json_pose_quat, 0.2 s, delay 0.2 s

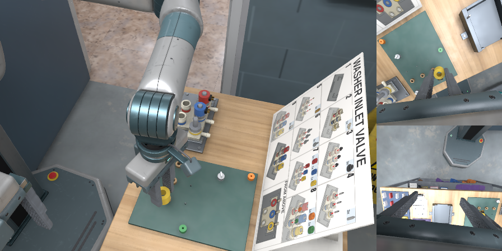R 475 -279 238, 0 0 -100, 0 100 0, 128. L 594 -24 92, 0 0 -100, -24 -97 0, 31. Camera 777 -346 776, -23 59 -78, 93 36 0
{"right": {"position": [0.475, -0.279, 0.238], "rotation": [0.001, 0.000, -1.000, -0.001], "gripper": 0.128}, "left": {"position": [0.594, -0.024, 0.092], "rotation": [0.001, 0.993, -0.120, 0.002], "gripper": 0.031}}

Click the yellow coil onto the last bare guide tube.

{"right": {"position": [0.475, -0.278, 0.238]}, "left": {"position": [0.590, 0.047, 0.118], "rotation": [0.000, 0.842, -0.539, -0.001], "gripper": 0.000}}
